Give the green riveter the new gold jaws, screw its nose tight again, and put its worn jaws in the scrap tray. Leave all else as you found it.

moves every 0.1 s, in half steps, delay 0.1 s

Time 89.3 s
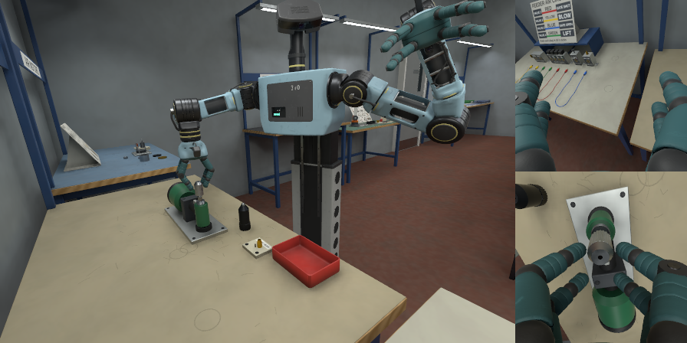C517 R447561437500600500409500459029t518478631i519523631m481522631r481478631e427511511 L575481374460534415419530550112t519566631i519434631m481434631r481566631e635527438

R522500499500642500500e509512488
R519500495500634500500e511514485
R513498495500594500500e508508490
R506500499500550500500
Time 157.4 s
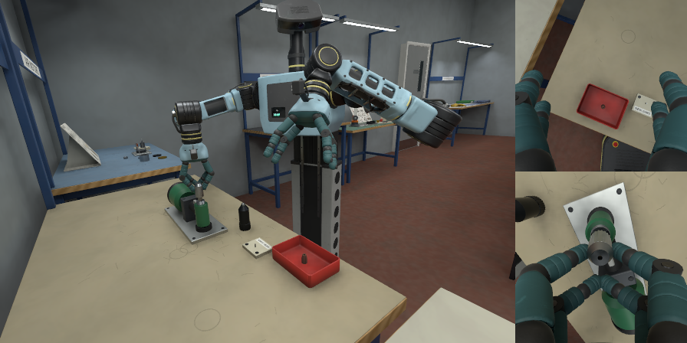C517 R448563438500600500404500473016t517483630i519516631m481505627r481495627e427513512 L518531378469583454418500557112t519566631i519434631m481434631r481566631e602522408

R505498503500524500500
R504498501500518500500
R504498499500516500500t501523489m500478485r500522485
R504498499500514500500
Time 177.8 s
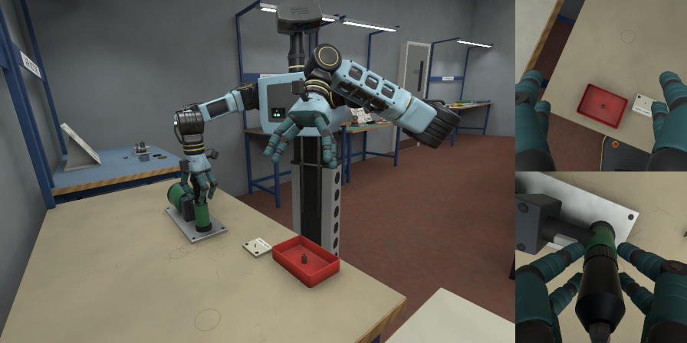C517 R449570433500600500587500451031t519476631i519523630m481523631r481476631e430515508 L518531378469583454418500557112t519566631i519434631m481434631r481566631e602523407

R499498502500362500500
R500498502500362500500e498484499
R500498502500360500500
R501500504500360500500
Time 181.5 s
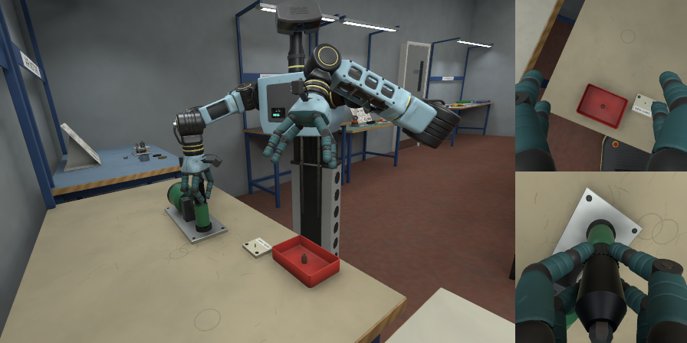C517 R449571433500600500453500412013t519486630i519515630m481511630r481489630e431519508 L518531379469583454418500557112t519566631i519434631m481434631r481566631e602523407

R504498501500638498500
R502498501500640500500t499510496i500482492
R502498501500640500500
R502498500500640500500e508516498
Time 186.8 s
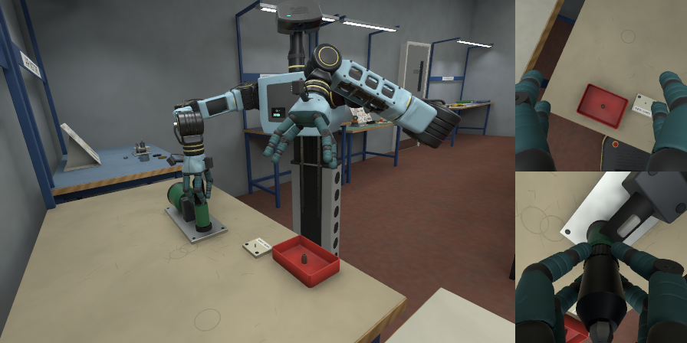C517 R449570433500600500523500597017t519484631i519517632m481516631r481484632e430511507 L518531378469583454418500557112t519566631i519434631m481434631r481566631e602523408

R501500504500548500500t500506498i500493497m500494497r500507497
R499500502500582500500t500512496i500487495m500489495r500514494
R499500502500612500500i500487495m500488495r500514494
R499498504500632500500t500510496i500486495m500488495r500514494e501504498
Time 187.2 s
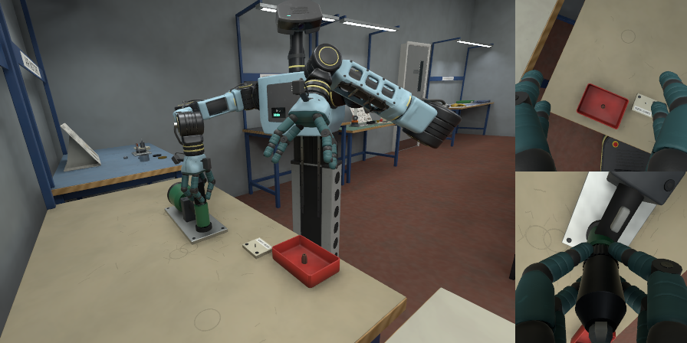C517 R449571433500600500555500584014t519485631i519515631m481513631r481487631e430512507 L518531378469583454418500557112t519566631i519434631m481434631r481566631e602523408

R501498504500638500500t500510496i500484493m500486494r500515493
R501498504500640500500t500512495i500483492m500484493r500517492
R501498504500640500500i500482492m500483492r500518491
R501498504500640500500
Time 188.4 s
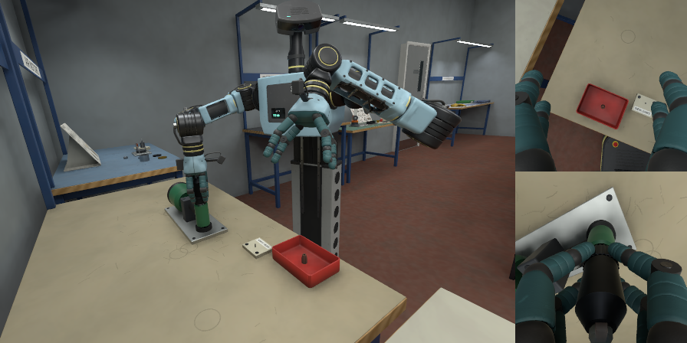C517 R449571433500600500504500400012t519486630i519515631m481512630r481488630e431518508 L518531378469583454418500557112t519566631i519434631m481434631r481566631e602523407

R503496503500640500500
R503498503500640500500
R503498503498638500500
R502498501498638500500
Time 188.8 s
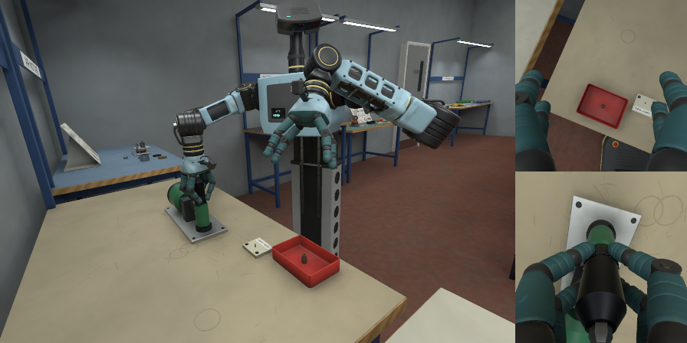C517 R449571433500600500428500431012t520486630i519515631m481512630r481488630e432520508 L518531378469583454418500557112t519566631i519434631m481434631r481566631e602523407

R502498501498640500500e507512496
R502498501500640500500
R502498501500640500500
R502496501500640500500
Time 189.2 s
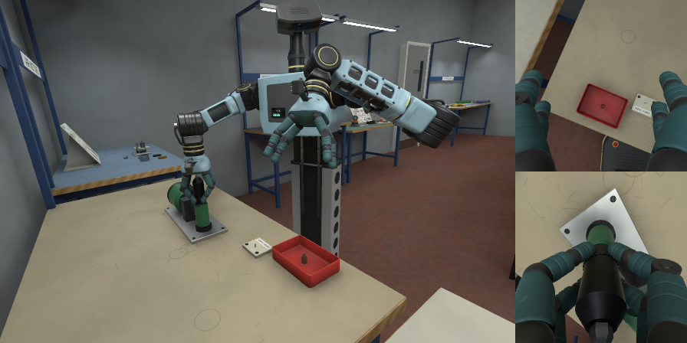C517 R449571433500600500400500508012t520486630i519515631m481512630r481488630e433523508 L518531379469583454418500557112t519566631i519434631m481434631r481566631e602523407

R500498502500632500500
R500498502500592500500
R500496502498548500500
hold
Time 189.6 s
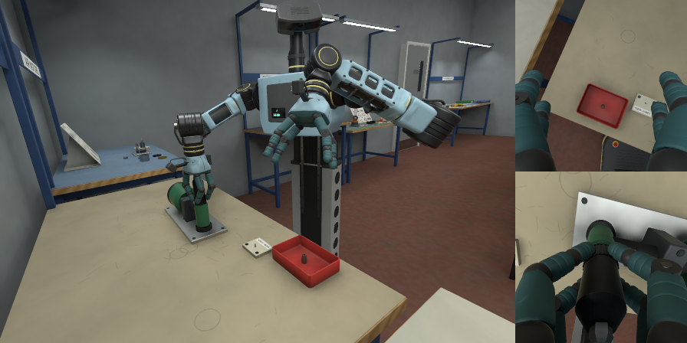C517 R449571433500600500429500570012t520486630i519515631m481512630r481488630e435527508 L518531378469583454418500557112t519566631i519434631m481434631r481566631e602523407

Rt499511496i501482492m501484493r501517493
hold
Rt499508497i501486494m501488495r501513495
R500498502500498500500t500503499i500495498m500496498r500505498
R500498502500496500500t500499500i500501500m500501500r500499500
R500498502500492500500t500497500i500503500m500503500r500497500
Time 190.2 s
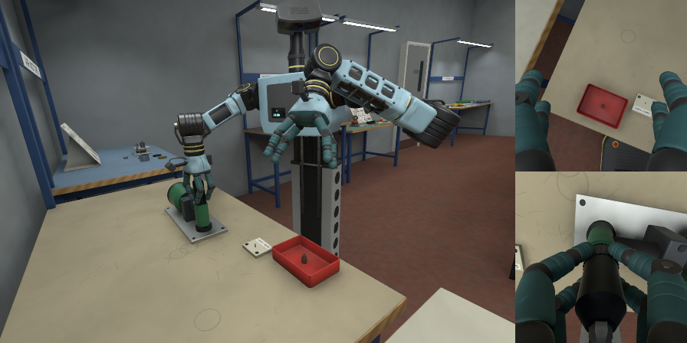C517 R449571433500600500431500572013t519486630i519515631m481513630r481487631e435527508 L518531378469583454418500557112t519566631i519434631m481434631r481566631e602523407

R500498502500486500500t500495500i500504500m500504500r500495500
R500498502500470500500t499491500i500507500m500510500r500491500e495488497
R499498502500448500500t499493500i500507500m500511500r500491500
R499498502500414500500t499496500i500504500m500507500r500495500
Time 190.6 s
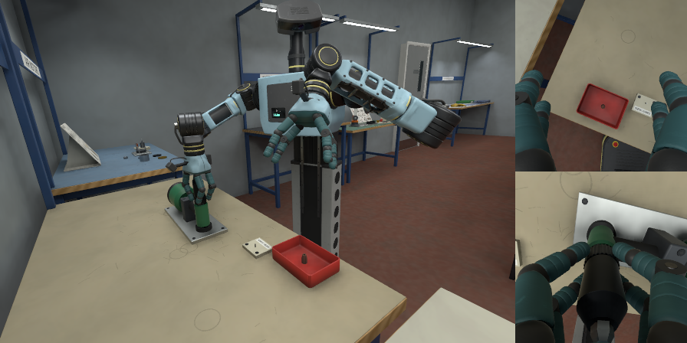C517 R449571433500600500425500566024t519480631i519520631m481518631r481481631e435526508 L518531378469583454418500557112t519566631i519434631m481434631r481566631e602523407

R500500502500386500500i500501500m500502500
R500500502500368500500
R501498504500362500500
R501498504500362500500e491478498
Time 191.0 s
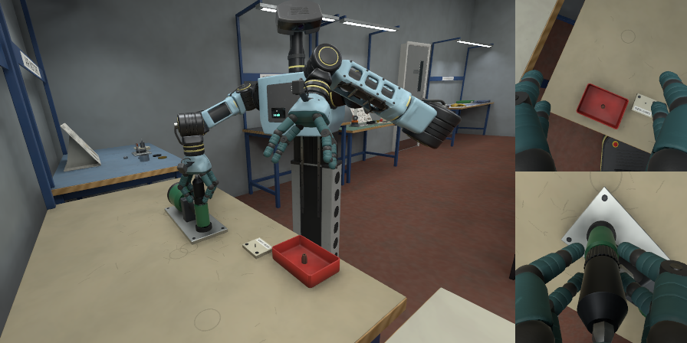C517 R449571433500600500401500511031t518476631i519524631m481524631r481476631e433524508 L518531378469583454418500557112t519566631i519434631m481434631r481566631e602523407

R500498502500362500500
R499500502500362500500
R499498502500360500500
R500498502500360500500
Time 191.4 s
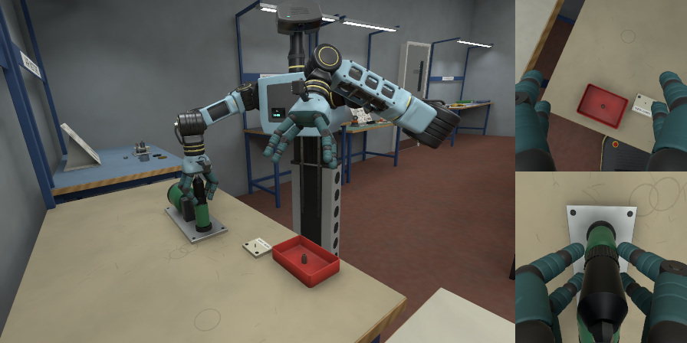C517 R449571433499600500425499433031t518476631i519524631m481524631r481476631e432520508 L518531378469583454418500557112t519566631i519434631m481434631r481566631e602523407

R501498504500360500500e495482497
R500498502500362500500
R500500502502362500500
R499498502500362500500
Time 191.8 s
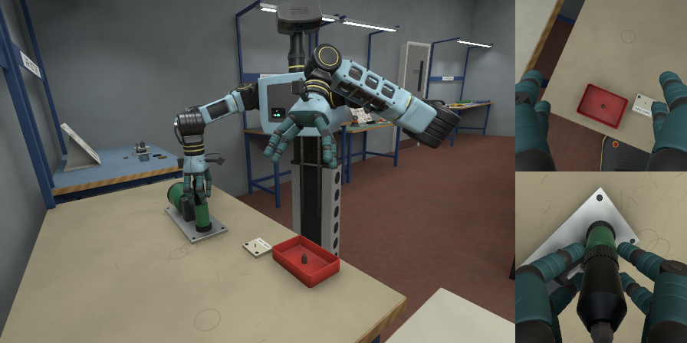C517 R449571433500600499501499400031t518476631i519524631m481524631r481476631e431518508 L518531378469583454418500557112t519566631i519434631m481434631r481566631e602523407

R501500504500362500500
R501498504500362500500e497484497
R500498502500360502500
R499498502500360502500
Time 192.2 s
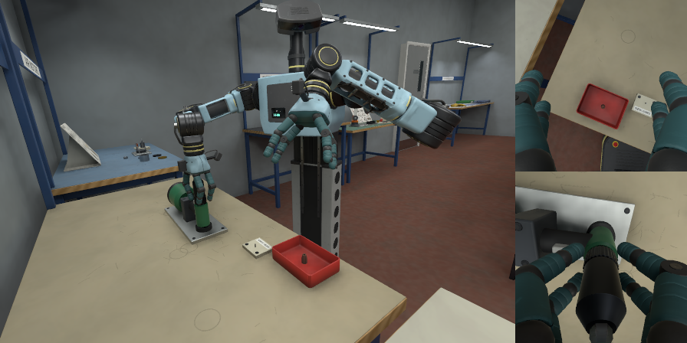C517 R449571433500600500575500433031t518476631i519524631m481524631r481476631e430516508 L518531378469583454418500557112t519566631i519434631m481434631r481566631e602523407

R500500502500360500500
R500500502500362500500
R500498502500362500500e499486496
R501498504500362500500
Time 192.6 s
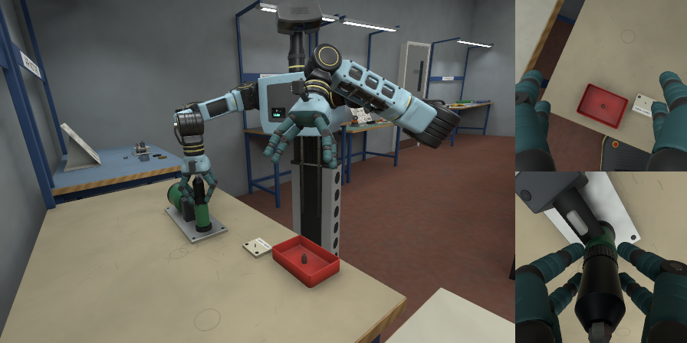C517 R449571433500600500599500512031t518476631i519524631m481524631r481476631e430514507 L518531378469583454418500557112t519566631i519434631m481434631r481566631e602523407

R501498504500362500500
R500498502500362500500
R500500502500368500500
R500500502498408500500
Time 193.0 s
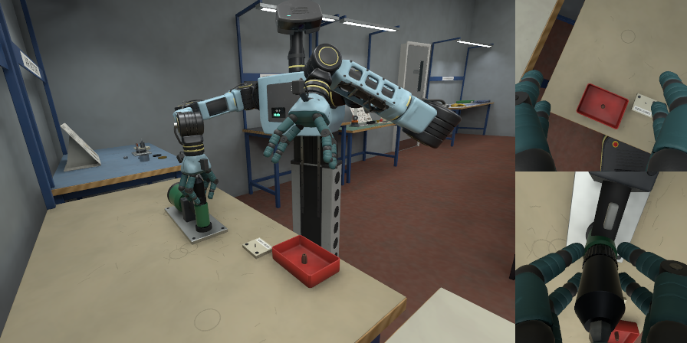C517 R449571433500600500566500575031t518476631i519524631m481524631r481476631e430512507 L518531378469583454418500557112t519566631i519434631m481434631r481566631e602523408

R501500504498452500500
R499498504
hold
hold
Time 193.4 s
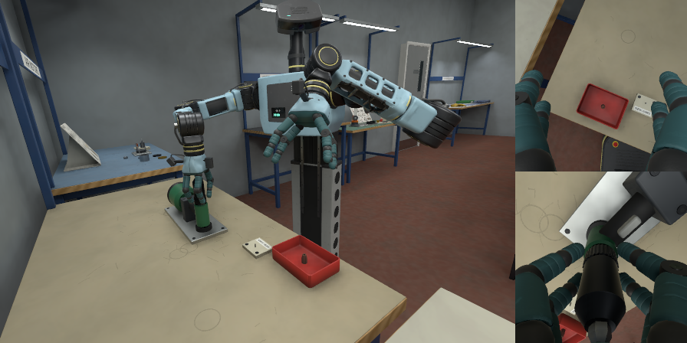C517 R449571433500600500520500598031t518476631i519524631m481524631r481476631e429512507 L518531378469583454418500557112t519566631i519434631m481434631r481566631e602523408

R500498502500502500500t500504500i500495500m500496500r500505500
hold
R500500502500504500500i500495500m500496500r500505500
R500500502500504500500t500504500i500495500m500496500r500505500
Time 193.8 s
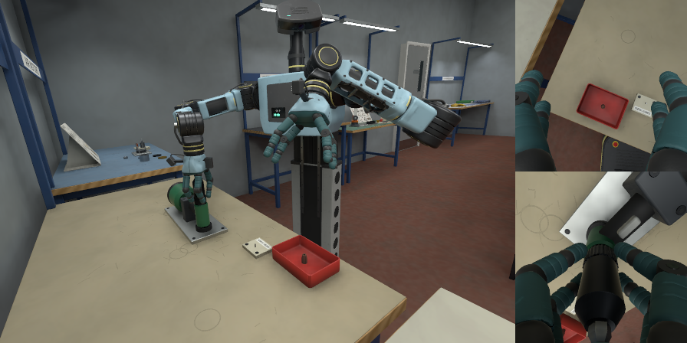C517 R449571433500600500521500598024t518479631i519520631m481521631r481480631e429512507 L518531378469583454418500557112t519566631i519434631m481434631r481566631e602523408

R500500502500506500500i500495500m500496500r500505500
R500498502500510500500t500504500i500495500m500496500r500505500
R500498502500528500500t500504501i500501500m500496501r500501500e501496496
R501500504500550500500t500501501i500501500m500496501
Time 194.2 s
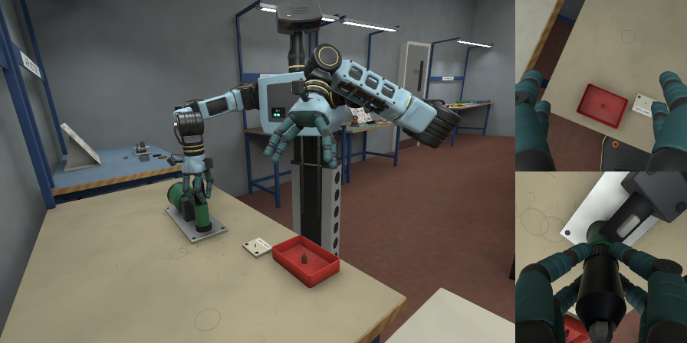C517 R449571433500600500524500597017t518483631i519516631m481517631r481484631e430512507 L518531378469583454418500557112t519566631i519434631m481434631r481566631e602523408

R501500504500584500500t500498500m500495500r500499500
R501500504500612500500t500505498i500491497m500494497r500508497
R500498502500630500500t500511495i500484494m500488494r500515494
R499498502500638500500t500515494i500480491m500482491r500521491e502506500
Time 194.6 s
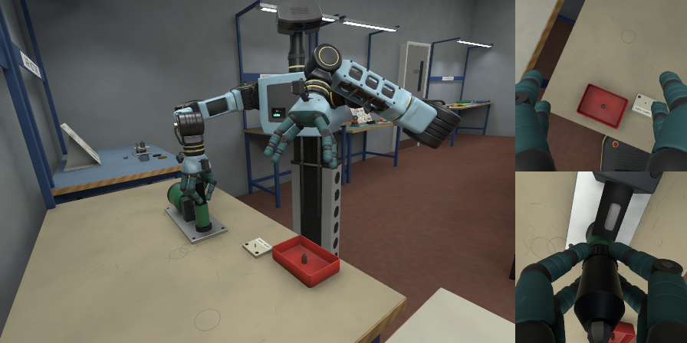C517 R449571433500600500570500571016t518483631i519515631m481514631r481485631e430512507 L518531378469583454418500557112t519566631i519434631m481434631r481566631e602523407

R499498502500640500500i500482492m500484492r500518492
R501498504500640500500
R501498504500640500500i500482492m500484493r500517492
R501498504500640500500
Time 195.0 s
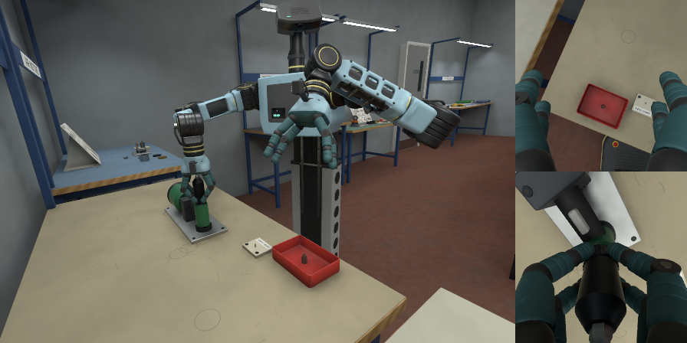C517 R449571433500600500600500505011t519486630i519514630m481512630r481488630e430514507 L518531378469583454418500557112t519566631i519434631m481434631r481566631e602523407

R501496504498640500500e502506500
R501498504498638500500
R501498504500638500500
R501498504500640498500
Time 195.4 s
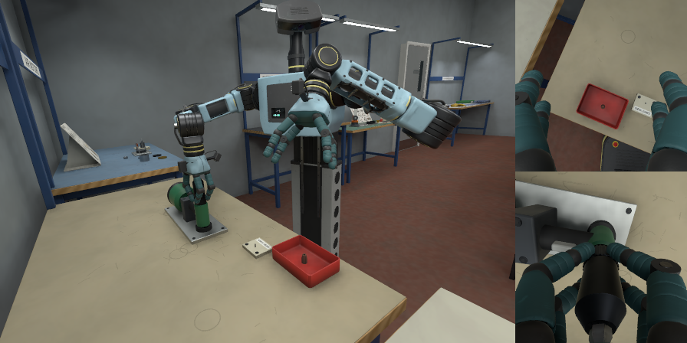C517 R449571433500600500563500422011t519486630i519513630m481513630r481488630e430515508 L518531378469583454418500557112t519566631i519434631m481434631r481566631e602523407

R501498504500640500500
R503496503500640500500e504512501
R503496503500640500500
R503498503498640500500
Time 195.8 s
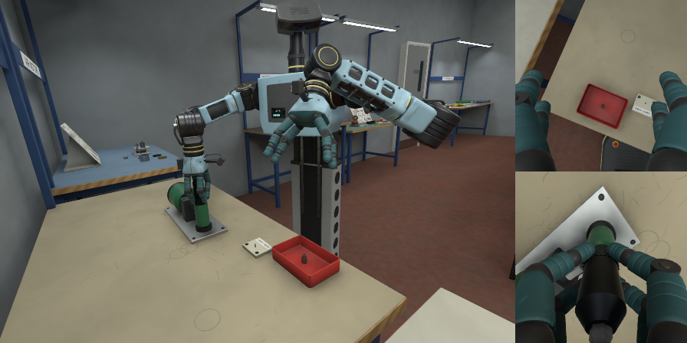C517 R449571433500600500494500400011t519486630i519513630m481513630r481488630e431518508 L518531378469583454418500557112t519566631i519434631m481434631r481566631e602523407

R503498503498640500500
R503496503498638500500e506512499
R503498503500638500500
R502498501500640500500
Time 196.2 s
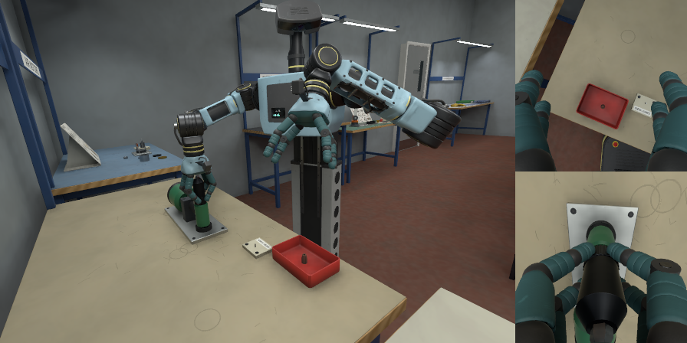C517 R449571433500600500415500447011t519487630i519514630m481513630r481488630e432521508 L518531378469583454418500557112t519566631i519434631m481434631r481566631e602523407

R502498501500640500500
R500498502498640500500e508516498
R500496502498640500500
R500496502500632500500
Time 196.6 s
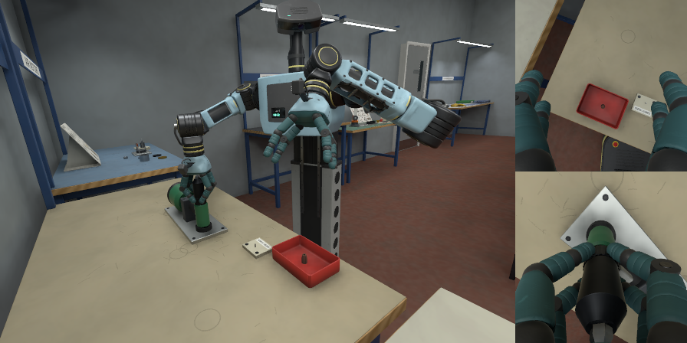C517 R449571433500600500404500529011t519487630i519513630m481513630r481488630e433524508 L518531378469583454418500557112t519566631i519434631m481434631r481566631e602523408

R500496502500592500500
R500498502500548500500
hold
Rt499507498i500488495m500489496r500512495
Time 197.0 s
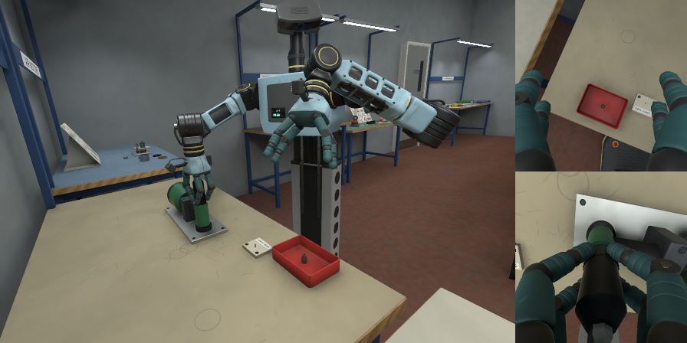C517 R449571433500600500431500572011t519487630i519513630m481513630r481488630e435526508 L518531378469583454418500557112t519566631i519434631m481434631r481566631e602523407

hold
Rr500511495
R500498502500498500500t499503498i500493497m500494497r500506497
R500498502500496500500t499496500i500502500m500503500r500496500
R500498502500492500500t499491501i500509501m500510501r500490501
R500498502498486500500t500491501i500509501m500510501r500489501
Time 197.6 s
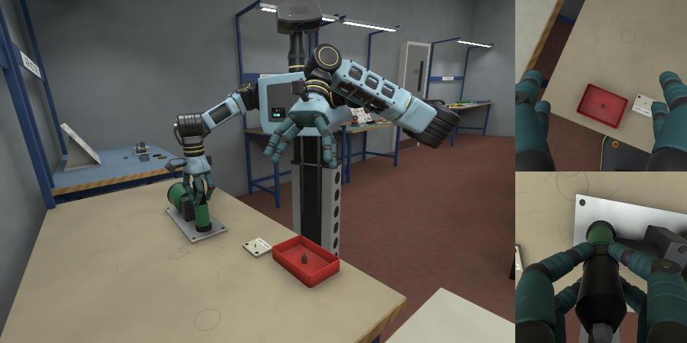C517 R449571433500600500430500572014t519485630i519515630m481514630r481486630e435526508 L518531378469583454418500557112t519566631i519434631m481434631r481566631e602523407

R500498502500470500500t500493501i500509501m500510501r500490501
R501498504500448500500t500498500i500504500m500504500r500496500
R501498504500414500500i500501500m500501500e492482500
R501498504500386500500
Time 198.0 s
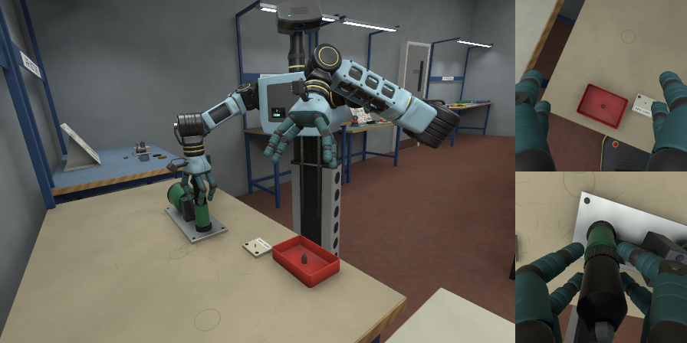C517 R449571433500600500419500559032t519476631i519524631m481524631r481476631e434526508 L518531378469583454418500557112t519566631i519434631m481434631r481566631e602523407

R499500502500368500500
R499498502500362500500
R500500502500362500500
R500498502500362500500
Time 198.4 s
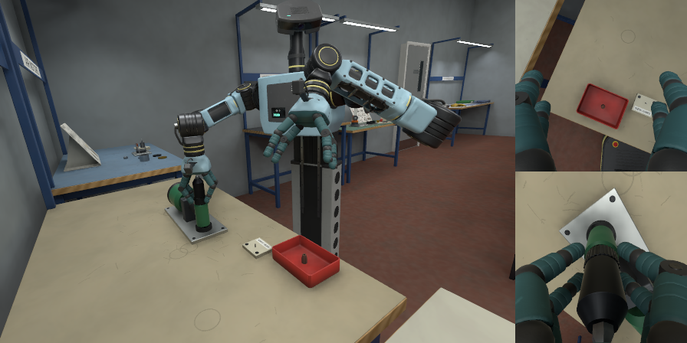C517 R449571433499600500401499490031t518476631i519524631m481524631r481476631e433523508 L518531378469583454418500557112t519566631i519434631m481434631r481566631e602523408

R500500502500362500500e493480497
R500498502500362500500
R499498502500362500500
R501498504502360500500
